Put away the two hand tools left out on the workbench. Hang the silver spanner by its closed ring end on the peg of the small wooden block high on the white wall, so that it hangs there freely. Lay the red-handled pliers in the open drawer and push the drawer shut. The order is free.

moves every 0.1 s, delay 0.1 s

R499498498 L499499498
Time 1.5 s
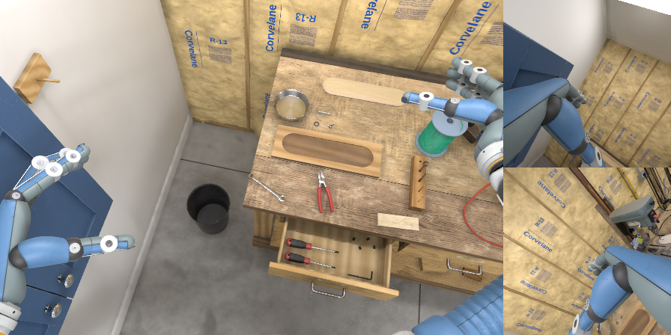C564 R606678389438525574578517560154t526483696i537667699m507668700r478668694e684741296 L432665315574538555549526417153t526517696i537333699m507332700r478331694e363687153

R499496498 L500497498
R500492498e500494501 L500493498e500494504
R500486497e500488500 L500487497e500487503
R500480497e500481500 L500480497e500480503
R499474497e499476501 L499474497e500476504
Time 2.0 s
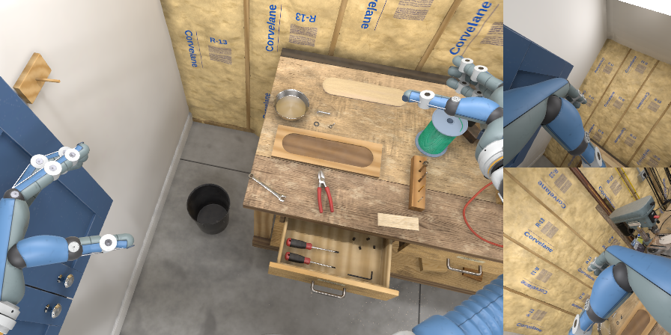C564 R606676389437525574578517560154t526483696i537667699m507668700r478668694e684739296 L432663315574538555549525417153t526517696i537333699m507332700r478331694e363685153

R499469498e498472503 L499470497e500474505
R499467498e498470504 L499468498e500473506
R500470498e499472502 L500471498e500473505
R500472498e500473501 L500472498e500473504
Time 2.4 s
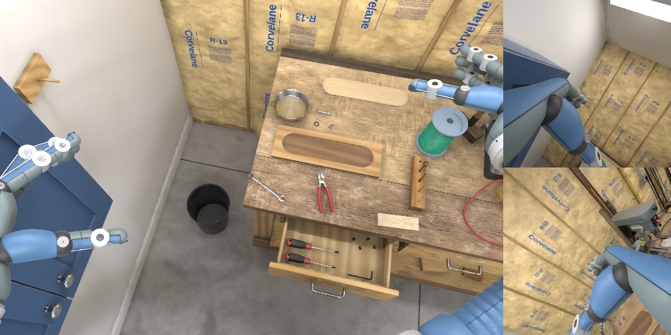C564 R606666389437525574578517560154t526483696i537667699m507668700r478668694e683730296 L432653315574538555549525417153t526517696i537333699m507332700r478331694e363676153

R500473498e500474500 L500473498e500473503
R499472498e500474500 L500473497e500473503
R499472497e500474500 L499473497e500473503
R499472498e500474500 L499473497e500474504
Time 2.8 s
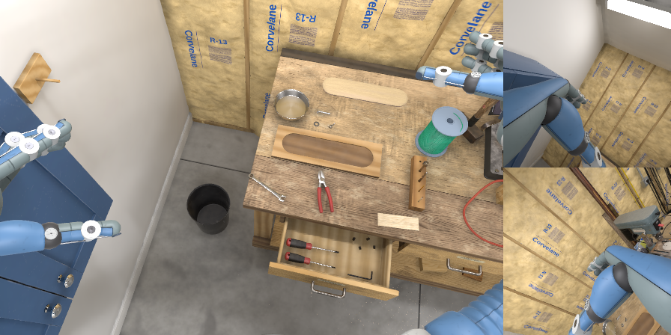C564 R606656389437526574578517560154t526483696i537667699m507668700r478668694e683720296 L432643315574538555549525417153t526517696i537333699m507332700r478331694e363666153

R500472498e500474501 L499473498e500474504
R500474498e500476500 L500475498e500475504
R500474497e500476500 L500476498e500475504
R500475497e500476500 L500476497e500476504
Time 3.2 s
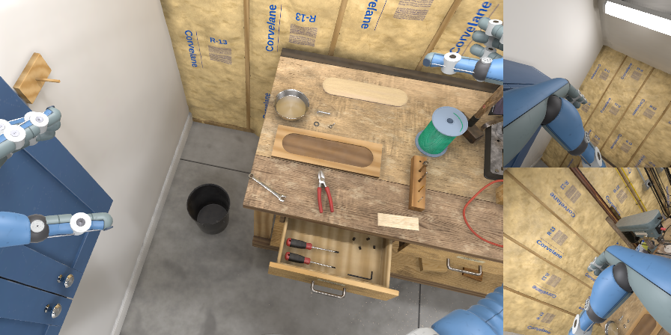C564 R606647389437526574578517560154t526483696i537667699m507668700r478668694e683711297 L432634315574538555549525417153t526517696i537333699m507332700r478331694e363657153

R499475497e500476500 L499475497e500476504
R499475497e500476501 L499475497e500476504
R499475498e500476501 L499475498e500476504
R499475498e499477501 L500476498e500476504
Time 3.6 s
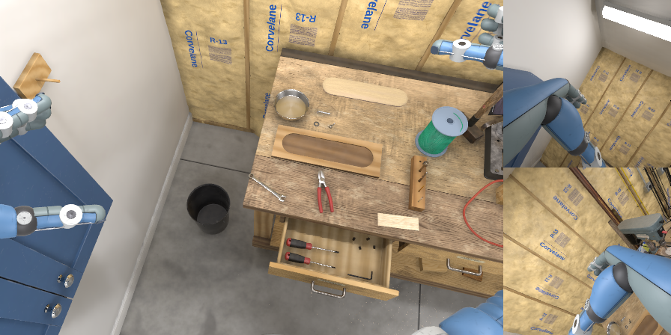C564 R606639389437525574578517560154t526483696i537667699m507668700r478668694e683702296 L432625315574538555549525417153t526517696i537333699m507332700r478331694e363649153

R500476498e500477501 L500476498e500476504
R500478498e500478499 L500478497e499477503
R500482497e501481497 L500483497e499479502
R499488497e501488498 L499489497e499486503
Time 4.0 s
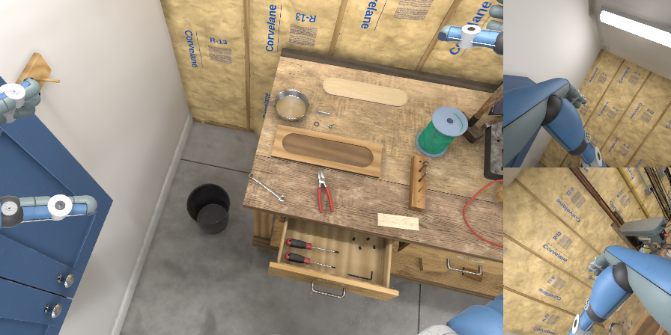C564 R606631389438526574578517560154t526483696i537667699m507668700r478668694e683694296 L432617315574538555549525417153t526517696i537333699m507332700r478331694e363640153

hold
L499498498
hold
hold
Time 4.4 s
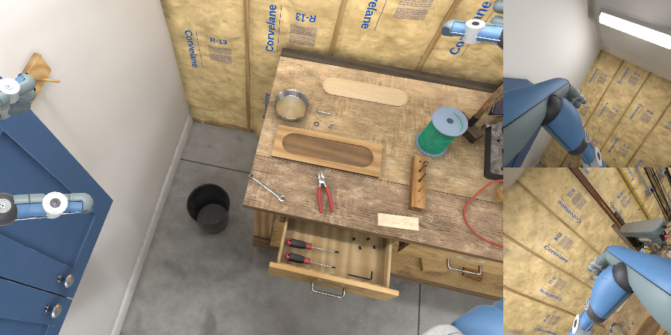C564 R606628389438526574578517560154t526483696i537667699m507668700r478668694e684691295 L432615315574538555549525417153t526517696i537333699m507332700r478331694e363637152

hold
hold
Ri499500500m500498500
Ri497500500m500477499r500487502
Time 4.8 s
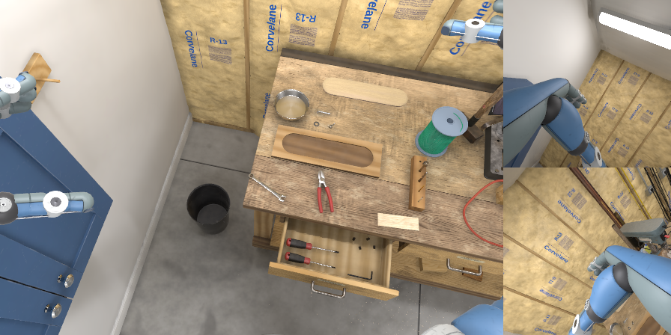C564 R606628389437525574578517560154t526483696i537667699m507668700r478668694e684691296 L432615315574538555549525417153t526517696i537333699m507332700r478331694e363637152

Ri493500499m500436480r500441493
Ri491500499m502414444r502402452
Rm504431426r503416421
Rm503468443r503459429
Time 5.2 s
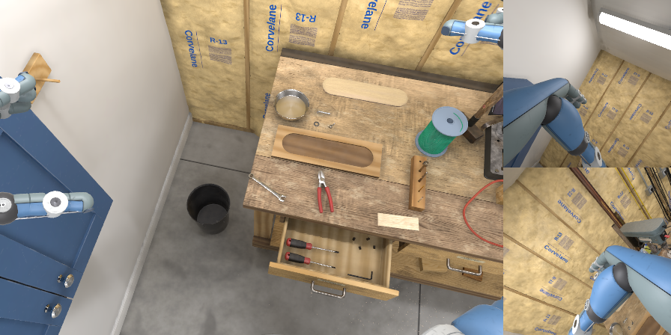C564 R606628389437526574578517560119t526482696i529667698m508587662r479584667e684691296 L432615315574538555549525417153t526517696i537333699m507332700r478331694e363637152

Rr502492463
Rm500499493r501500486
Rr500501492
Rm500500499r500501495
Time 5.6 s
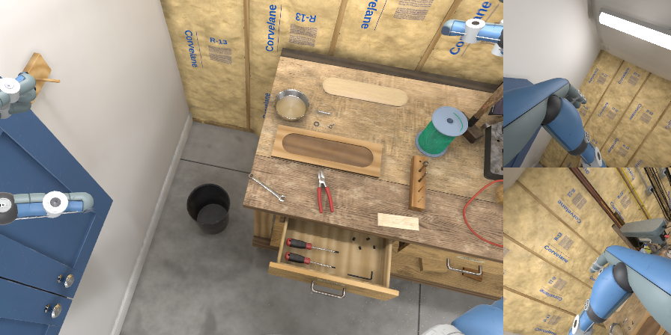C564 R606628389437525574578517560111t527482696i527667697m510570621r482564610e684691296 L432615315574538555549525417153t526517696i537333699m507332700r478331694e363637152

hold
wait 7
R497510503499501499500t500508502i499484502
R495524510498502498500t500512502i499481502
R491541517497503498500t500510501i500483501
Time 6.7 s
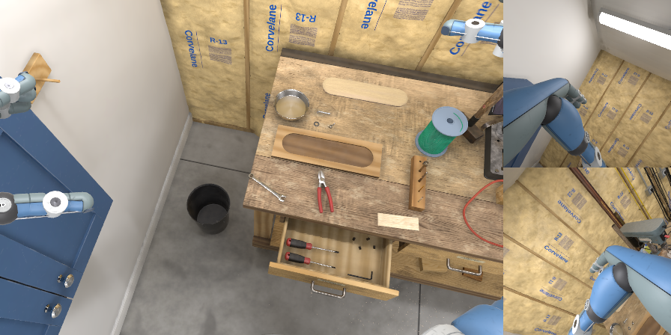C564 R606629389438526574578517560107t527484697i527663698m510570620r482565607e684691296 L432615315574538555549525417153t526517696i537333699m507332700r478331694e363637152

R490550522496504498500t500512500i500488500
R489556523496504497500t500510500i500487500
R489557523495504497500t500511500i500487500
R489557521495504497500t500511500i500488500
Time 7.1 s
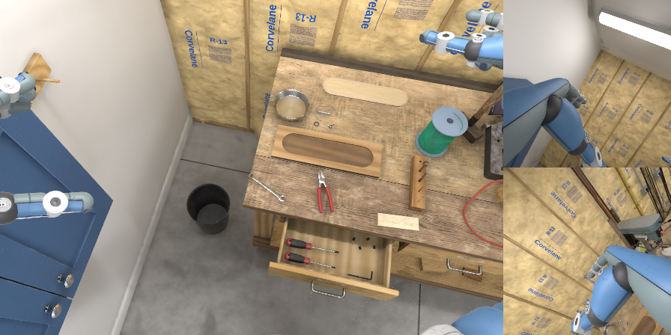C564 R603647398442531575581517556080t527500698i526641700m510570620r482565607e685695293 L432615315574538555549525417153t526517696i537333699m507332700r478331694e363637153

R489557520495504497500t500511500i500488500
R489558519495505497500t500511500i501488494
R489559518495505496500t500510500i502488488
R488559516494505496500t500510500i501494491
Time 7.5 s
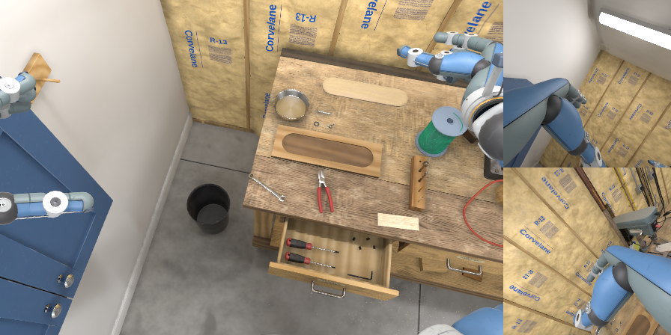C564 R599669407447537576585517550058t527513698i527624698m510570620r482565607e685696292 L432614315574538555549525417153t526517696i537333699m507332700r478331694e363637152

R488559514494504496500t500510499i501497492
R488560512494504497500t500510494
R488560510494505497500t501510488
R488561507494505497500t501506496i500498499
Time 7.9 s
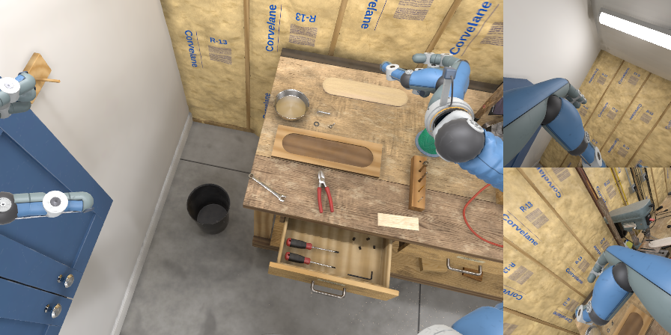C564 R595692413453544577588516545041t527526697i529616686m510570620r482565607e684694295 L432615315574538555549525417153t526517696i537333699m507332700r478331694e363637152

R488561505494505496500t500507503i501492498m500500496r500500497
R488562503494505496500t500500501i500500499m500499500r500499500
R488561502494504496500t501502492i500501500m500500501r500500501
R487561500494504496500t500505494i500499500m500500499r500500499
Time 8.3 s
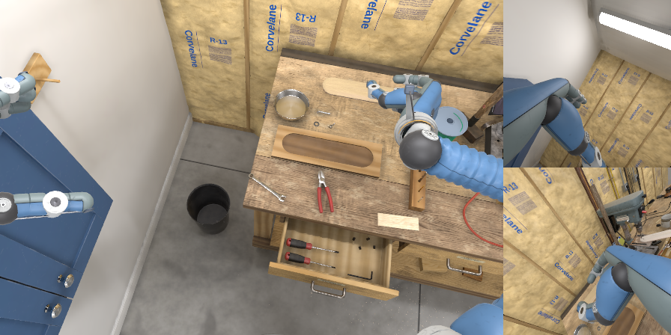C564 R591715416460551576591515538031t528534694i529611684m510570618r482565605e681690301 L432615315574538555549525417153t526517696i537333699m507332700r478331694e363637152

R488561497494504497500t500499495i500502501m500500501r500501501
R488561494494505497500t500499497
R489561492494505496500
R488561490493504496500t500499498e468493537
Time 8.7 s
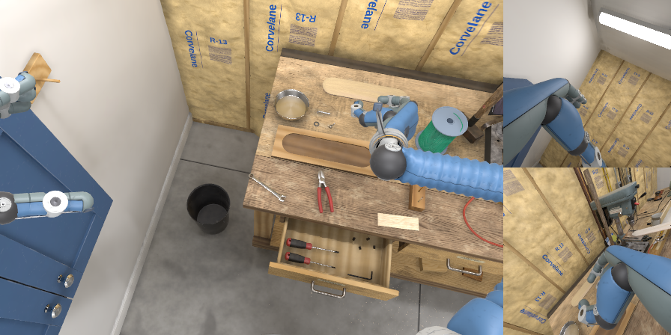C564 R587739416467557575594513532031t529535686i529615685m510570619r482565606e674686311 L432615315574538555549525417153t526517696i537333699m507332700r478331694e363637152

R487561489493504496500e465497537
R488560487493504496500e463501536
R487560484494504497500
R488559482494504497500
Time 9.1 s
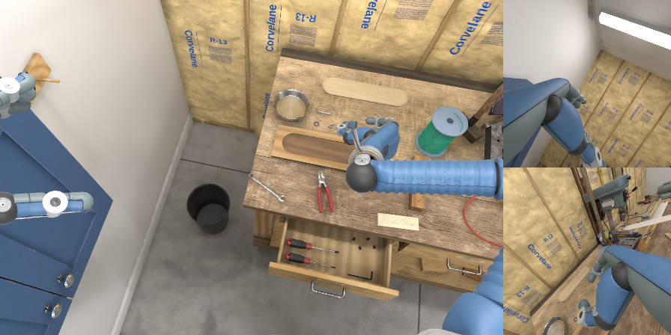C564 R583763413474563573596510525033t529534684i529616685m510570620r482565607e662684323 L432615315574538555549525417153t526517696i537333699m507332700r478331694e363637152

R488559480494504497500
R489558478493504496500
R488558476493504496500e455519528
R488557475494504496500
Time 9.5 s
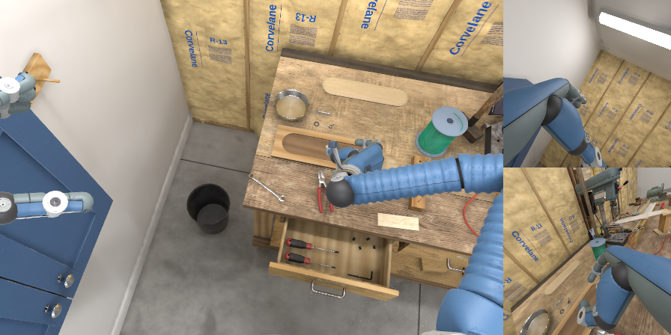C564 R579789406481569570598507519033t529534684i529616685m510570620r482565607e644689337 L432615315574538555549525417153t526517696i537333699m507332700r478331694e363637152

R489557473494504497500
R489556472494504497500
R489554471494504497500
R489552472494504497500
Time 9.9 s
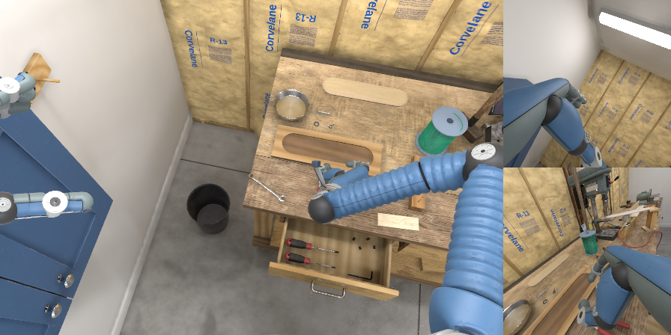C564 R575808398488573567599504513033t529534684i529616685m510570620r482565607e632697343 L432615315574538555549525417153t526517696i537333699m507332700r478331694e363636152

R490548474494503498500e464530508
R492538479495502498500e474526504
R495526484496501499500
R497514490
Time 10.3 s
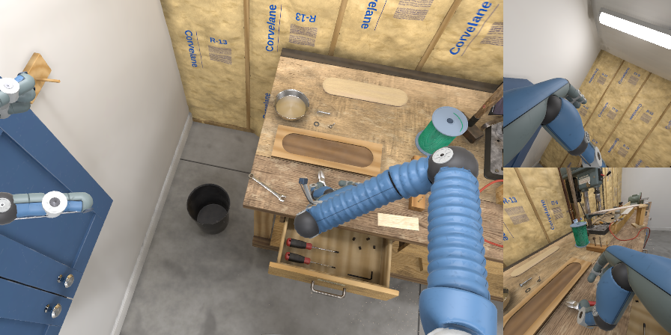C564 R572827388494577564600501508033t529534684i529616685m510570620r482565607e619708347 L431615315574538555549525417153t526517696i537333699m507332700r478331694e363636152

R499507494498500500500
hold
R500499499
hold
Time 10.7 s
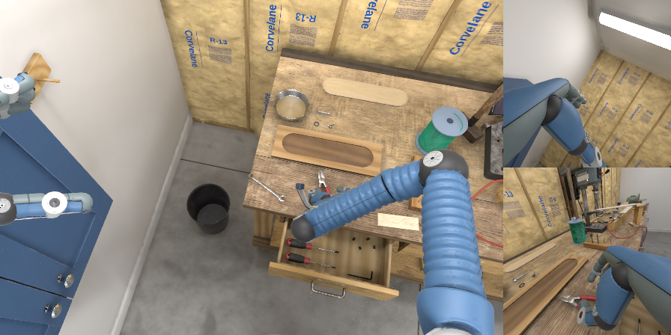C564 R571831386495578562600501507033t529534684i529616685m510570620r482565607e616711347 L432614315574538555549525417153t526517696i537333699m507332700r478331694e363636152

hold
hold
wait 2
R500497498
hold
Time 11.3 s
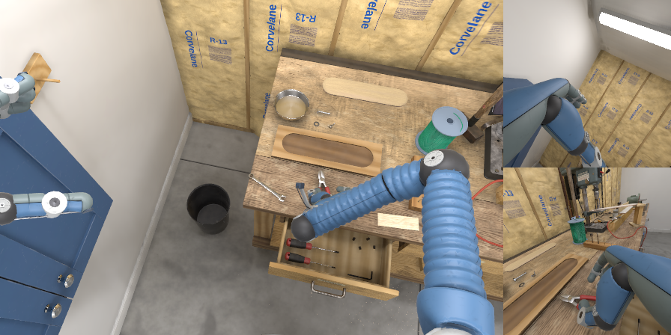C564 R571831386495579562600501507033t529534684i529616685m510570620r482565607e616710347 L432615315574538555549525417153t526517696i537333699m507332700r478331694e363636152

R501497498
hold
hold
hold
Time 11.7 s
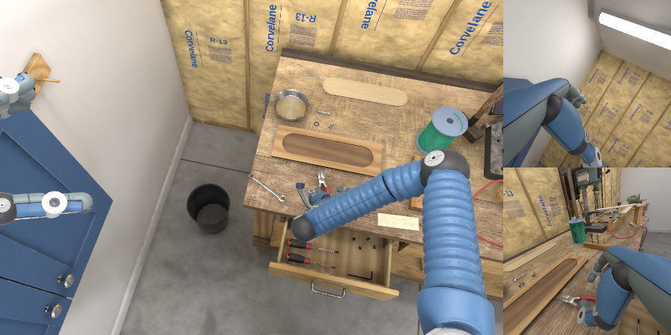C564 R571831386495579562600501507033t529534684i529616685m510570620r482565607e617710347 L432615315574538555549525417153t526517696i537333699m507332700r478331694e363636152

R499505503495500500500
R498512508490501499500
R498519514485501499500
R497523515483501498500
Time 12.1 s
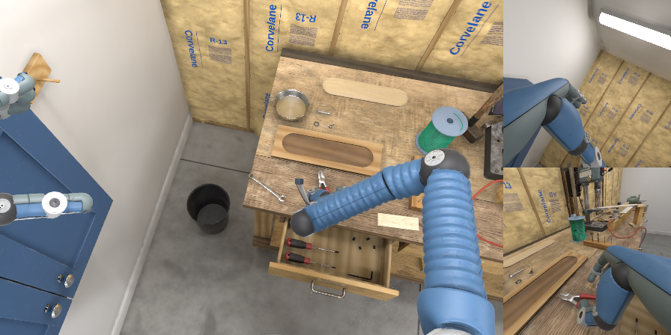C564 R571836388496584553600501506033t529534684i529616685m510570620r482565607e615709347 L432614315574538555549525417153t526517696i537333699m507332700r478331694e363636152

R498523513485500499500
R498522509488500499500
R500518503
R500514500
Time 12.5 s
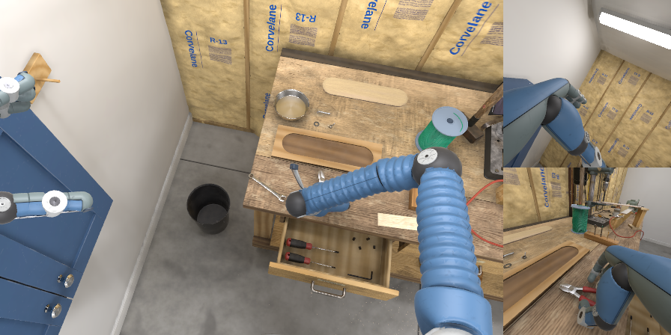C564 R570844392498592540600500505033t529534684i529616685m510570620r482565607e612710348 L431615315574538555549525417153t526517696i537333699m507332700r478331694e363636152

R501508498
Rt500502497i501496493
R502505499t500504493i501495493
R502506499
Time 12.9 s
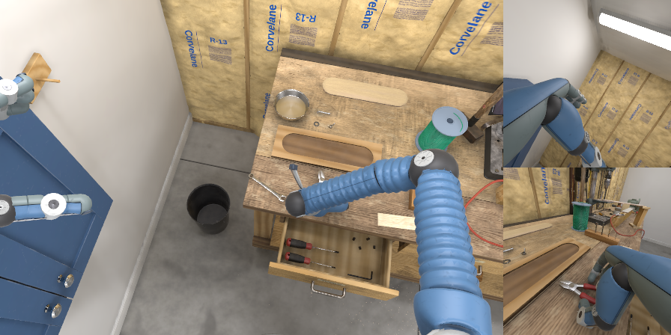C564 R570847391497592539600501506030t530536681i530613681m510570620r482565607e611711348 L431614314574538555549526417153t526517696i537333699m507332700r478331694e363636152

R502506499t499503496i501496498
R501504498t499499502i501495500
R502503498t499497504
Ri500500501
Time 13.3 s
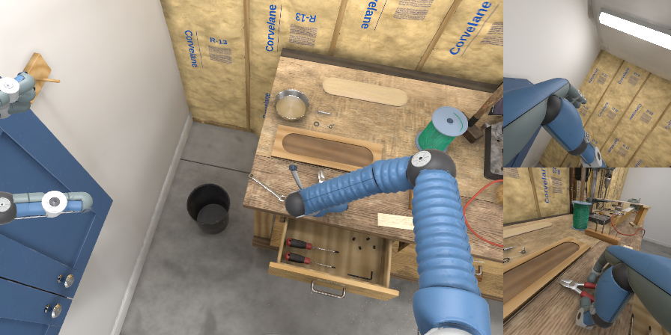C564 R570848392497592539600500506025t531538676i531608678m510570620r482565607e610712348 L431615315574538555549525417153t526517696i537333699m507332700r478331694e363636152

Rt499503500i500498499m500500498r500500498
R501504499t499506499i501495498m500499495r500500495
Rt499508498i501493497
Rm500499495r500500495
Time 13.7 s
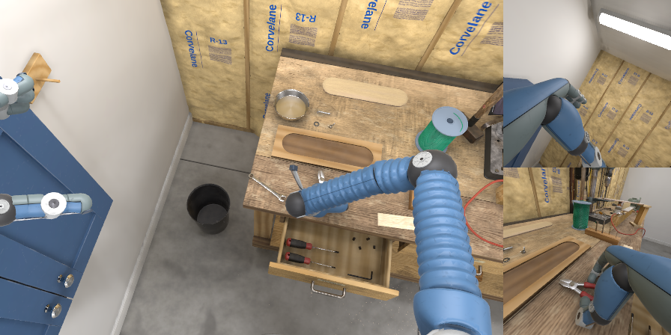C564 R570848392497592539600501506023t531539677i531607678m510569617r482565604e610712348 L431615314574538555549525417153t526517696i537333699m507332700r478331694e363636152

Rt499508498i501493498m501500495r500500495
Rm501500495
R503498498t499509498i501492498m500500495r500501496
R503493498m500500495r500501496e500500500
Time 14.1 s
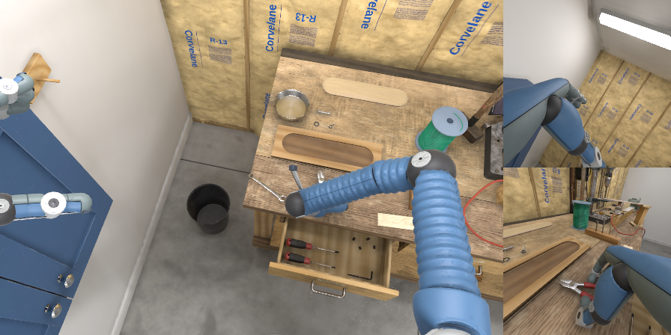C564 R570849392497592539600501506022t531540676i531606678m511569610r482565598e610713348 L431614314574538555549525417153t526517696i537333699m507332700r478331694e363636152

R502489498e502498500
R500482498t500508498i501493498m500500495r500501496e505494500
R499470495t501507498m500501496r500501496
R501459490500499500500t501504499i500496499
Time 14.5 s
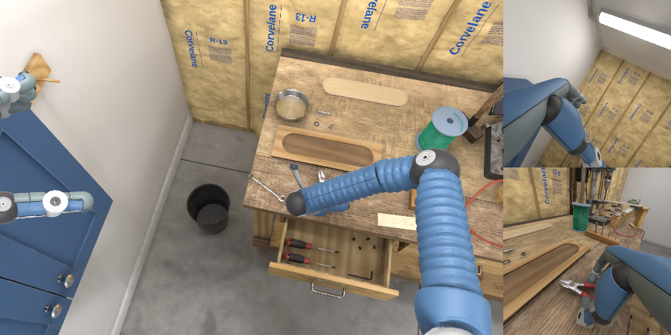C564 R570845391497592539600500506022t530540676i531607678m511569605r482567593e612711348 L432615315574538555549525417153t526517696i537333699m507332700r478331694e363636152

R506458475500495500500m500502498r500502498
R515465459500491500500t501505499i501494498m500502498
R523480446500487500500t500506499i501493498e536490489
R527492441500485500500t500507498e535499486
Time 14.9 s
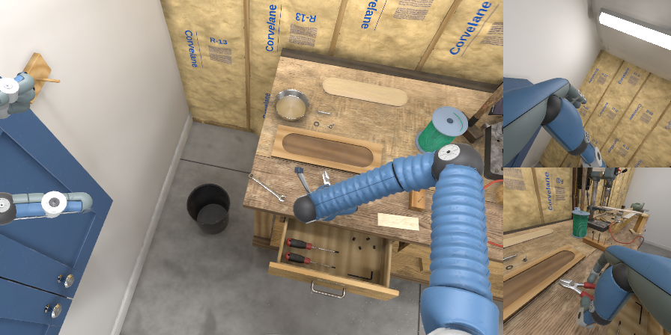C564 R574831379493592539599501516024t530540676i531607679m511572601r482569590e625702345 L431615315574538555549525417153t526517696i537333699m507332700r478331694e363636152

R528500439500484499500t501508498i501492497e534504485
R528502438500484499500t501509498i501491497
R528503438499485499500
R528502438499485500500
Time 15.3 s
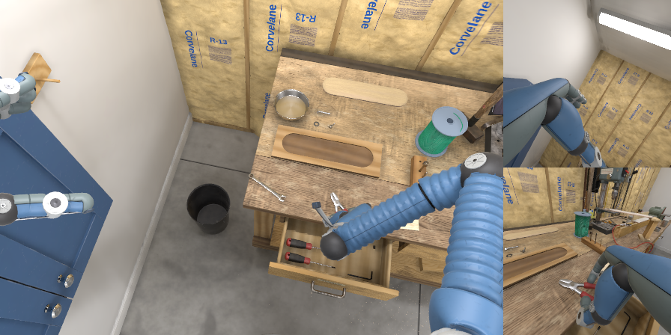C564 R583831360486592537594500534023t530540676i531606679m511572601r482569590e635703341 L432614315574538555549525417153t526517696i537333699m507332700r478331694e363637152

R526502440499485500500
R525501443499486500500e525506483
R521501452499489499500e520507486
R516500464499492499500e515504490
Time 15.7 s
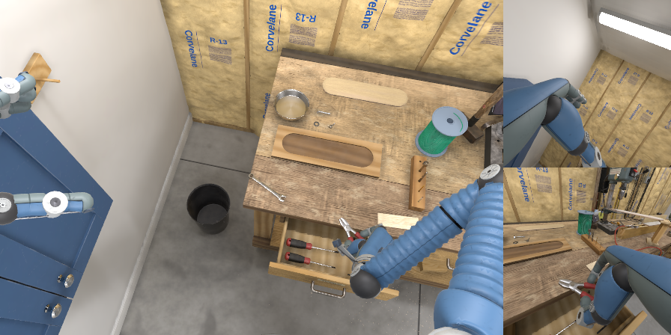C564 R592832338479592533585500552023t530540677i531606679m511572601r482569590e646705334 L432614315574538555549525417153t526517696i537333699m507332700r478331694e363637152

R509499478499495500500e506501495
R504499489e503499498
R501498495
R500498498499500499500
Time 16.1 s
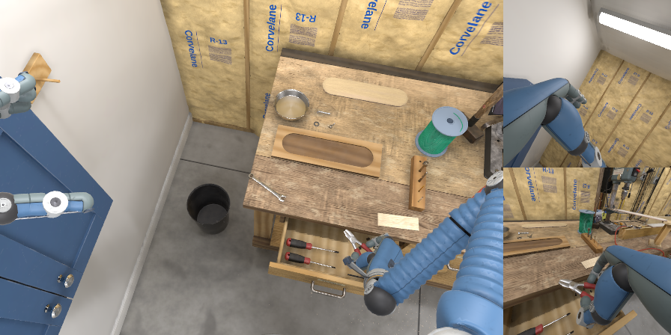C564 R595833331477592532582500558023t530540677i531606679m511572601r482569590e650706331 L432615315574538555549525417153t526517696i537333699m507332700r478331694e363636153

R500498498
hold
hold
R500512498
